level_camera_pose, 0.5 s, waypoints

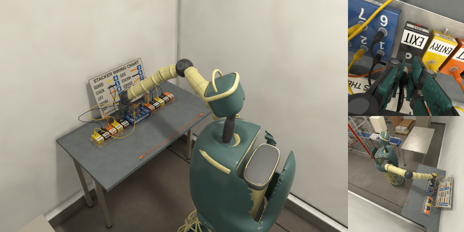R -387 1248 1548, -27 92 27, -68 1 -74, 14. Base. Camera 2212, 1 63 78, 100 -1 0
R403812637473592527432501426014 B500500500

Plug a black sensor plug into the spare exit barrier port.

R402821637473593526433501426008
